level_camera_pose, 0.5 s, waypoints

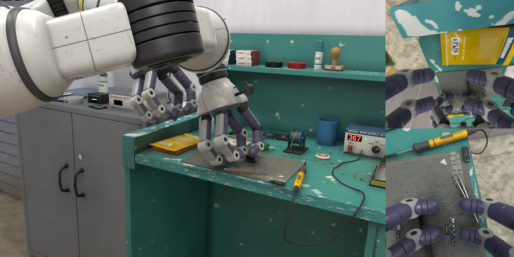R 140 338 983, 32 91 -27, -65 0 -76, 32, tips 29 -29 211, 29 29 211, -29 29 211, -29 -29 210. L -57 243 1105, 33 90 -28, 65 0 76, 54, tips 29 40 217, 29 -39 217, -29 -40 217, -29 40 217. Camera 354, 1 24 97, 100 -2 0
R535584496532591473435500424032t500500500i500500500m500500500r500500500 L486561526533590472565500576054t500500500i500500500m500500500r500500500

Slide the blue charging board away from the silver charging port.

R535585496532591473435500424021t500505500i500494500m500495500r500506500 L486561526533590473565500576054
